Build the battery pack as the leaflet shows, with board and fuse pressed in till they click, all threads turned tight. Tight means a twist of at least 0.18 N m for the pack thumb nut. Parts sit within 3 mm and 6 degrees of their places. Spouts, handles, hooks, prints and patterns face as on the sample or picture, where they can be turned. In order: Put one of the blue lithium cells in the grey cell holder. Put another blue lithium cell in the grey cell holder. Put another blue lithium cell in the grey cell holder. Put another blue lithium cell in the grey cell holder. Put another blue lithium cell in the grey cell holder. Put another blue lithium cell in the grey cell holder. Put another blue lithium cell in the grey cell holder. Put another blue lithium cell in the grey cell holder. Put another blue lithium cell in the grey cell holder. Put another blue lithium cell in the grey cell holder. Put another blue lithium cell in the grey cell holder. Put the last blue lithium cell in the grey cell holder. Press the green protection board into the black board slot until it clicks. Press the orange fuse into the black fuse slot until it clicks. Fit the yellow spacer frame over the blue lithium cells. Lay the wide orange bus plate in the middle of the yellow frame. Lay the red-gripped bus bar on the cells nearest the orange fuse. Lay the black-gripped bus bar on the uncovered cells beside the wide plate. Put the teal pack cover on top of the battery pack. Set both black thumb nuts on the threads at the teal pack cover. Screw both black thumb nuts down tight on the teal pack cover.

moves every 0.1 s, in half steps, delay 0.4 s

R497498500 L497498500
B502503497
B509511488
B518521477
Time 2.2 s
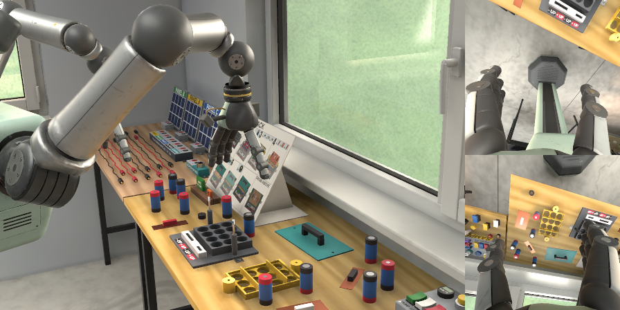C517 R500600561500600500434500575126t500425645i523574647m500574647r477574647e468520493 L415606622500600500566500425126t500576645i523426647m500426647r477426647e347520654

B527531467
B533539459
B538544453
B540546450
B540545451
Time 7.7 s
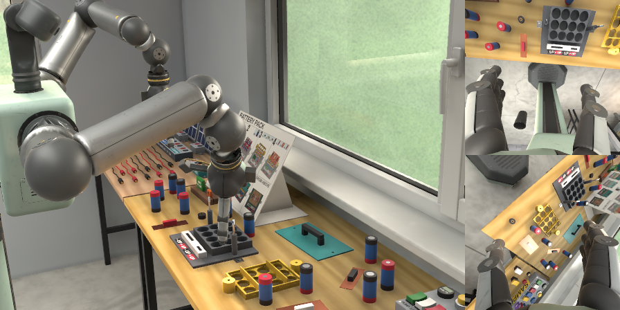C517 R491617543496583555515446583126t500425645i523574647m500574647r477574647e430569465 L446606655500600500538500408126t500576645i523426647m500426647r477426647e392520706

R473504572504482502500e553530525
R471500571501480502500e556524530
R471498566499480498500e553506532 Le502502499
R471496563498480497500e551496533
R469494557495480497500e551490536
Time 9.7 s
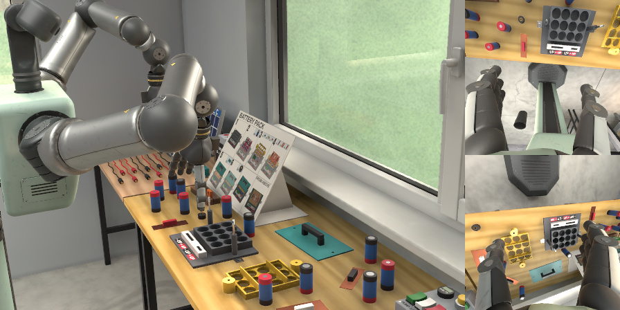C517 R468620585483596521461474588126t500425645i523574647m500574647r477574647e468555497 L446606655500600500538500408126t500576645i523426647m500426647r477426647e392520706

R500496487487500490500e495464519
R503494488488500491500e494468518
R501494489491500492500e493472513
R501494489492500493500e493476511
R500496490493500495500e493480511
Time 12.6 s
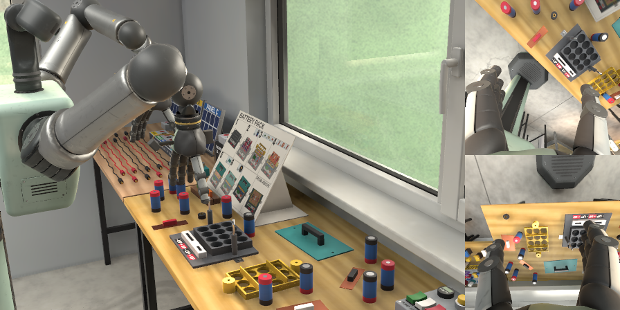C517 R470618578500600500457500590126t500425645i523574647m500574647r477574647e463537505 L441609662500600500595500467126t500576645i523426647m500426647r477426647e385521711

L483508521500426500500e489516519
L482508519500426500500e489516519
L483510521500426500500e486508511
L484510522500424500500e478496504
L485508520500426500500e481500508
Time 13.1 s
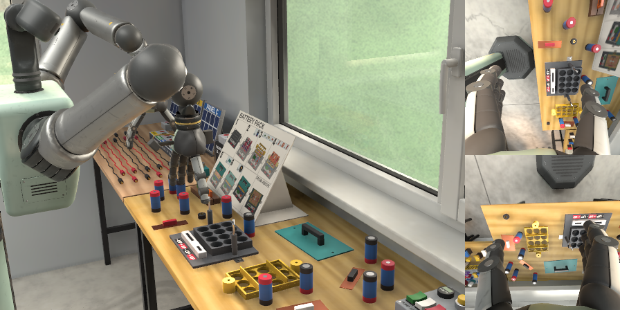C517 R470618578500600500457500590126t500425645i523574647m500574647r477574647e463537504 L437612668500600500593500538126t500576645i523426647m500426647r477426647e381525717

L485508520500426500500e485510514
L483510521500424500500e488516517
L483510521500424500500e487516515
L483508521500426500500
L485508520500430500500
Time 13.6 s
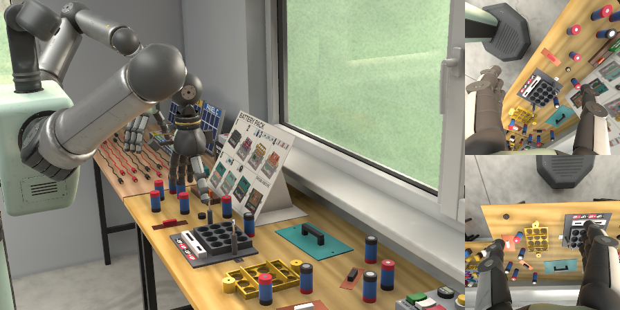C517 R470618578500600500457500590126t500425645i523574647m500574647r477574647e463537504 L433615673500600500546500589126t500576645i523426647m500426647r477426647e376527720

L487506515500444500500
L492504509500462500500
L495502504500480500500
hold
L497498500
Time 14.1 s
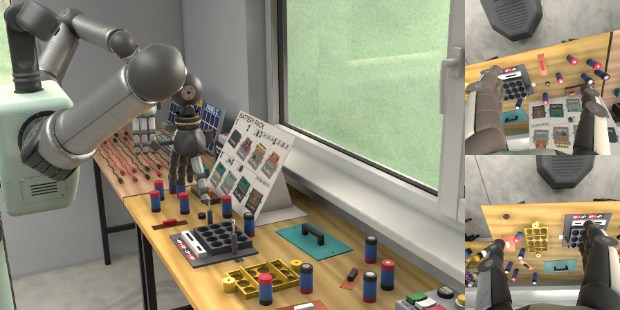C517 R470618578500600500457500590126t500425645i523574647m500574647r477574647e463537504 L429617679500600500480500598126t500576645i523426647m500426647r477426647e371531725

hold
hold
hold
L496498498
hold
hold
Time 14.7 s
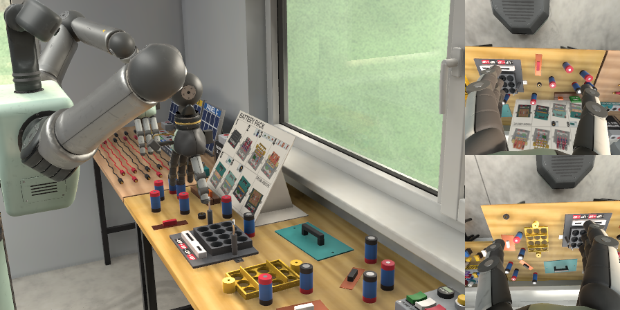C517 R470618578500600500457500590126t500425645i523574647m500574647r477574647e463537505 L428618680500600500467500594126t500576645i523426647m500426647r477426647e371532726

hold
Ri500502499r500502499
Ri500510496r500510496
Ri500517491r500517491
Ri500516491r500516491
Ri500516490r500516490
Ri500515489r500515489
hold
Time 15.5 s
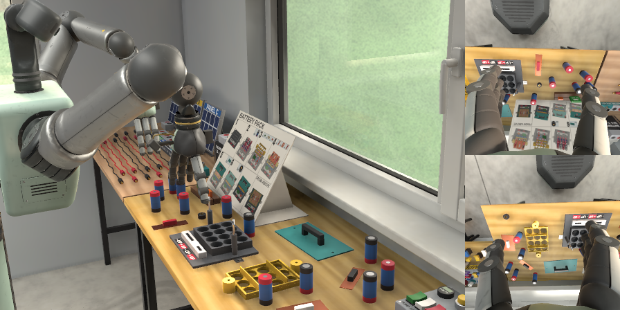C517 R470618578500600500457500590126t500425645i523582643m500574647r477582643e463537505 L428618680500600500467500595126t500576645i523426647m500426647r477426647e371532726

hold
hold
Li500498499r500498499
Li500491496r500491496
Li500483491r500483491
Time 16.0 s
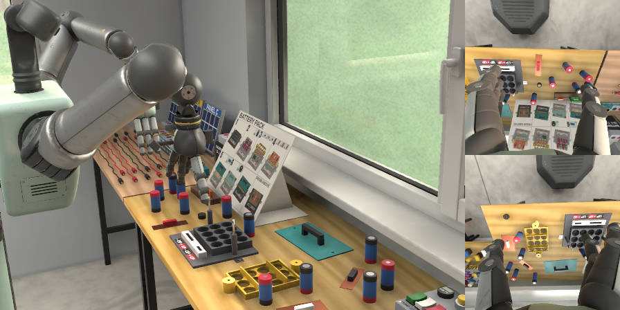C517 R470618578500600500457500590126t500424645i523601630m500574647r477601630e463537505 L428618680500600500467500595126t500576645i523426647m500426647r477426647e371532726

Li500481489r500481489
Li500480487r500480487
Li500485490r500485490
hold
hold
Li500499499r500499499
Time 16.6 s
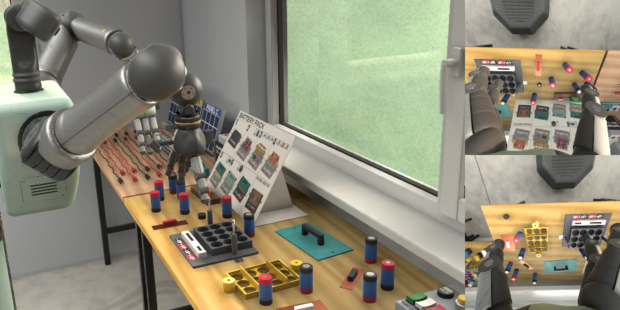C517 R470618578500600500457500590126t500424645i523602629m500574647r477602629e463537505 L428618680500600500467500595126t500576645i523406636m500426647r477406636e371532726

R505502496500498500500 L502502499
R515506493500496500500e494492499 L508512494500504500500
R535516486500490500500e486484498 L521530488501510502500i500498498r500498498
R561526478500482500500e492492496 L536552482503516500500e559502484
R584536468500474500500e506512495 L546570477502520499500e573512483
R597542462502470499500e518524496 L548580477500520500500e579524484
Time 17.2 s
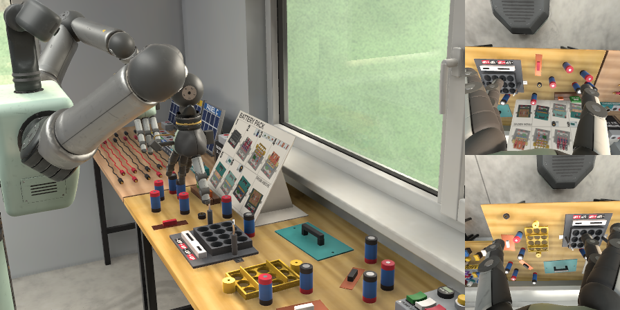C517 R472619577500600500456500590126t500424645i523602629m500574647r477602629e463536504 L429619679500600499468501595126t500576645i523399631m500426647r477399631e372532726

R600546460502470499500e521528501 L539584482499518498500e573534486
R600546460499470498500 L523578487500512497500e558536493
R600544462499468498500e528530513 L509564493500506497500e540532496
R598542464500468497500 L502544499499502498500
R600544462500468497500 L498524501
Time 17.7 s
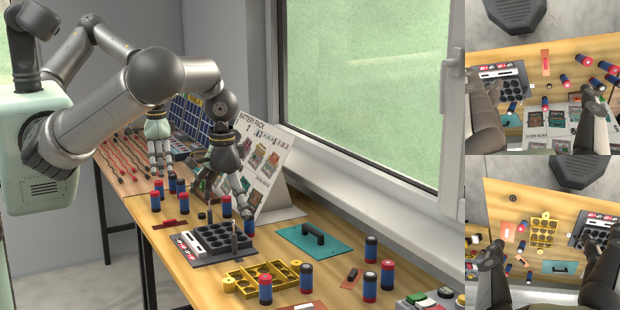C517 R495629569499600500436499577126t500424645i523602629m500574647r477602629e464539503 L441638674499600501485499599126t500576645i523399631m500426647r477399631e392537721

R603544463502468499500
R597544465502470499500e537536537 L497500500
R587540468500474497500e537540537
R567530475500480497500e531532537
R545518486500486497500e522524528
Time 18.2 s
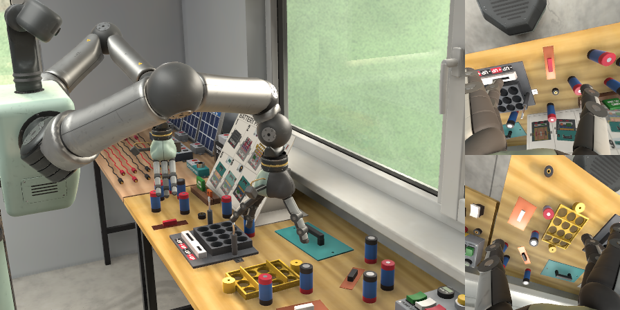C517 R523641558499600500416499555126t500424645i523602629m500574647r477602629e472547509 L442649673500600500487500599126t500576645i523399631m500426647r477399631e398542721

R522508493499492498500e514520517
R506502498e506512508
R498498501e502502506
hold
hold
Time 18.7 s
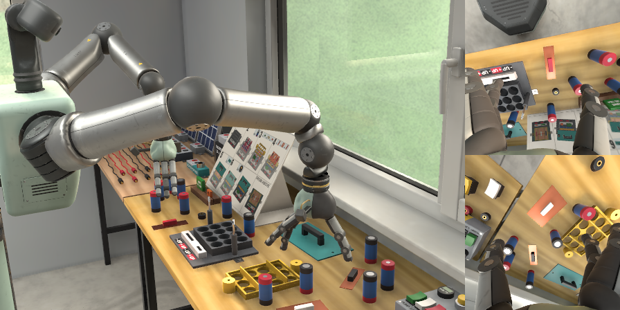C517 R540649552499600500408500540126t500424645i523602629m500574647r477602629e478554516 L442649673500600500488500599126t500576645i523399631m500426647r477399631e398542721

R498496501 L498496501
R497486500e504490505 L498488501e503488498
R496474501e502476503 L497474500e503474498
R496462501e502466503 L497462500e504464499
R497452500e502458506 L497454500e502458499
R498444501e501454507 L498444501e499454498
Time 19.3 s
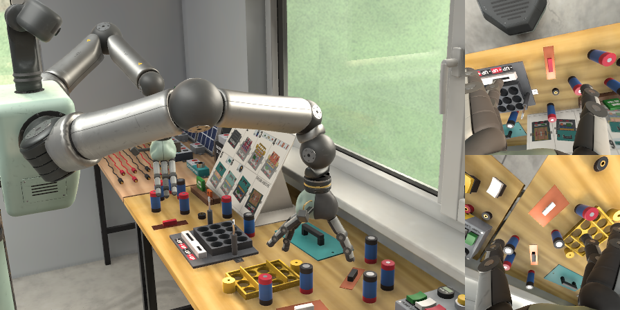C517 R541649552500600500408500539126t500424645i523602629m500574647r477602629e478553516 L442649673500600500487500599126t500576645i523399631m500426647r477399631e397541721

R498448501e502456506 L497450500e500458500
R497452500e502458506 L497456500e502460499
R497458500e502462506 L498460501e504462499
R498460501e504462505 L498460501e504462499
R498456501e502458506 L497456500e504458499
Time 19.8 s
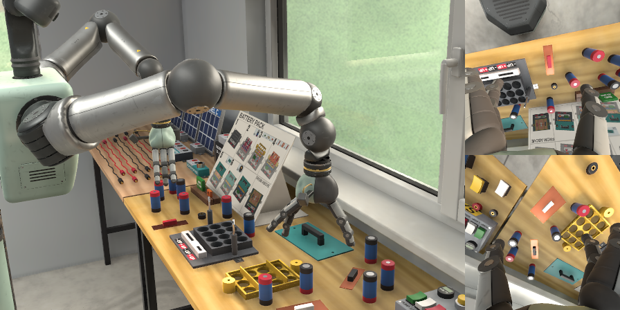C517 R540637552500600500408500540126t500424645i523602629m500574647r477602629e478542516 L442636673500600500487500599126t500576645i523399631m500426647r477399631e397529721

R497454500e502458506 L496456501e503458498
R496456501e502460506 L496458501e503460498
R496456501e502462506 L497458500e504462499
R498456501e502460506 L498458501e504460499
R498456501e502458506 L498456501e504458499
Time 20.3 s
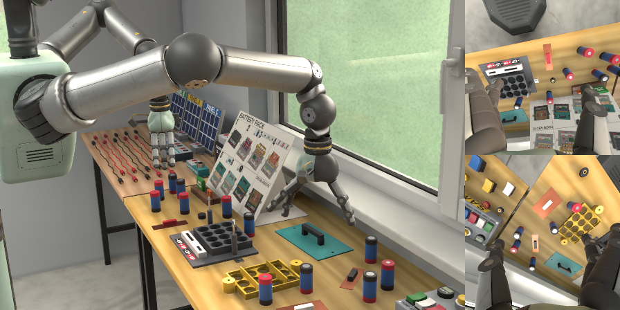C517 R541625552500600500408500540126t500424645i523602629m500574647r477602629e478530516 L442625673500600500487500599126t500576645i523399631m500426647r477399631e397517721

R497456500e502458506 L498456501e504458499
R497462500e504460505 L497462500e506462498
R497472500e505470506 L497474500e509470498
R496486501e504486505 L497486500
Re502496506
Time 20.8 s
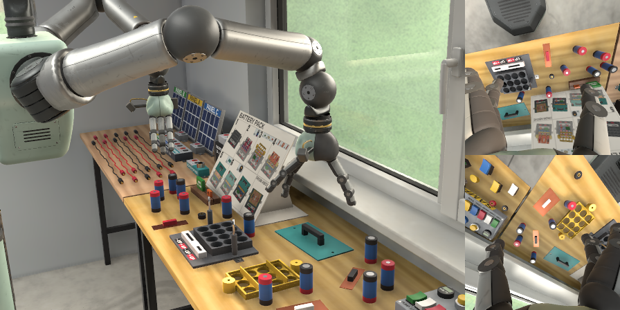C517 R541613552500600500408500539126t500424645i523602629m500574647r477602629e478518516 L442613673500600500487500599126t500576645i523399630m500426647r477399630e397506721

hold
hold
hold
hold
B503500500
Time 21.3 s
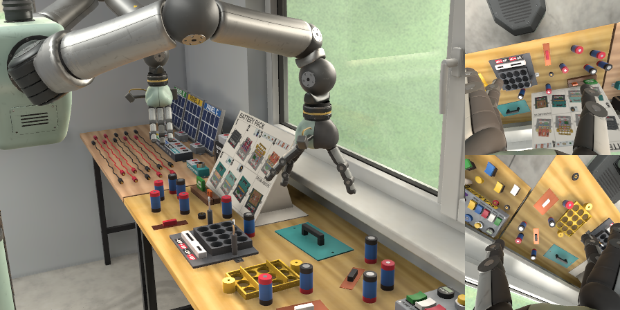C517 R540609552500600500408500539126t500424645i523602629m500574647r477602629e478514516 L442609673500600500487500599126t500576645i523399630m500426647r477399630e398502721

B511500500
B522500500
B531500499
B538500499
B544500499
B548500499
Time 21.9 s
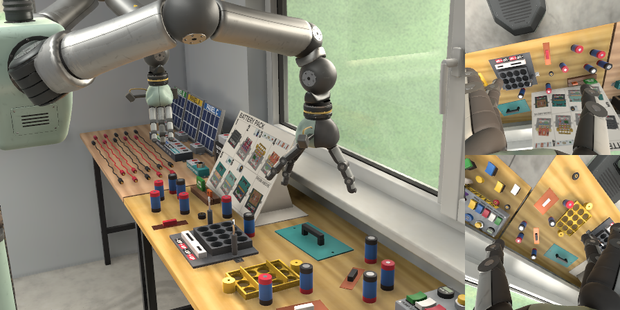C517 R542608553500600500408500540126t500424645i523602629m500574647r477602629e483514518 L444608674500600500487500599126t500576645i523399630m500426647r477399630e402502723

B548500499
B547500499
B544500499
B539500499
B531500500
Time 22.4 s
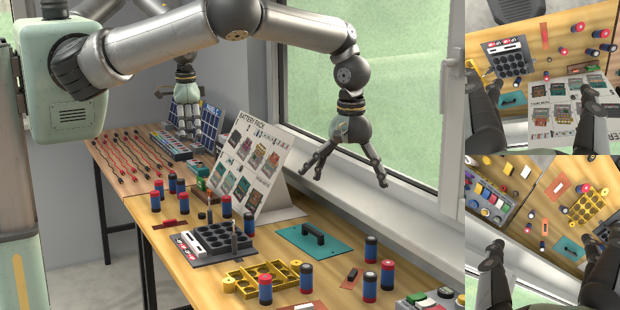C517 R565609562500600500408500540126t500424645i523602629m500574647r477602629e504514527 L467609683500600500488500599126t500576645i523399630m500426647r477399630e425502732

B522500500
B513500500
R492494499502500499500
hold
hold
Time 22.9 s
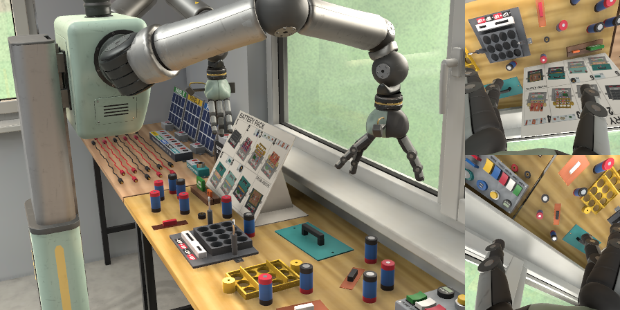C517 R584609569500600500408500540126t500424645i523602629m500574647r477602629e522514533 L487609691499600500488500599126t500576645i523399630m500426647r477399630e443501739

hold
L502502503
hold
hold
hold
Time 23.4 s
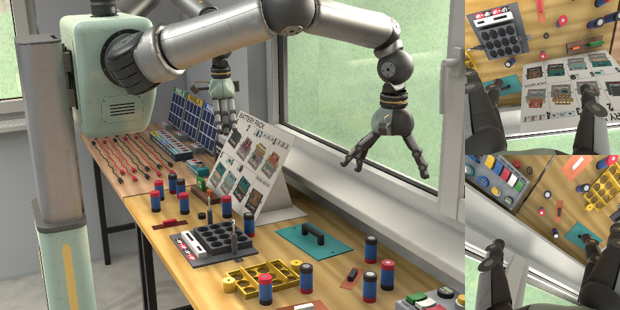C517 R585608569500600500408500540126t500424645i523602629m500574647r477602629e523514534 L487609691500600500488500599126t500576645i523399630m500426647r477399630e444501739

hold
hold
R498512501t500503500m500498500 Lt500497500i500499499m500503500r500499499
R498532501t500506500m500494500e511526504 Lt500494500m500506500
R498560501t500509500m500491500e515546503 Lt500491500m500509500
